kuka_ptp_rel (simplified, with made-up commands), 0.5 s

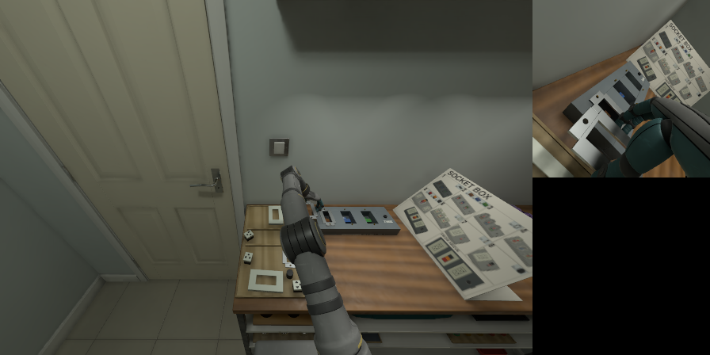R joints -24 56 -36 53 -8 78 93, 605 -43 110, 0 0 -100, 0 -100 0, 55, tips 12 -1 105, 21 66 106, 5 68 105. Torso joints 536. Base. Camera 29 158 677, 82 0 -57, 0 -100 0

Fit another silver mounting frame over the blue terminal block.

PTP_REL {A1 1.59, A2 2.09, A3 0.35, A4 -2.49, A5 0.46, A6 0.34, A7 -0.25}
GRIP(40.1)
SET_thumb({thumb_x 1.6, thumb_y 0.0, thumb_z -0.6})
